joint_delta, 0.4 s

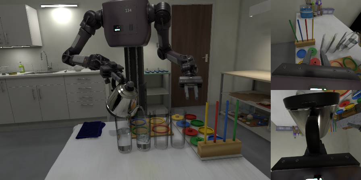R joints 8 39 -59 119 3 -23 -152, 421 56 283, 62 70 -36, -75 66 0, 18. L joints -44 -1 34 118 -34 -13 14, 355 375 188, 84 1 -55, 1 -100 0, 30. Torso joints 875. Base. Camera 1125 280 395, -95 -22 -22, -21 98 -4

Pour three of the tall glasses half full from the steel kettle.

R503500502504497494503483 L499500500500500501499500 B500500500
